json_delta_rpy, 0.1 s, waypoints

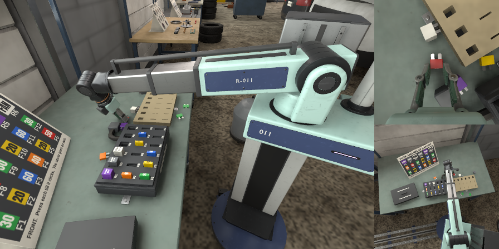R 142 -668 22, -41 6 -91, 14 99 0, 28. Base. Camera 646 -87 537, -71 -35 -62, -44 90 0

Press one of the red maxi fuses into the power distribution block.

{"arm": {"position": {"x": 13.4, "y": 15.6, "z": 42.7}, "rotation": {"roll": 3.1, "pitch": -5.3, "yaw": 1.4}, "grip": 0.25}, "base": {"forward": 0.6, "left": 0.3, "turn_left": 0.0}}
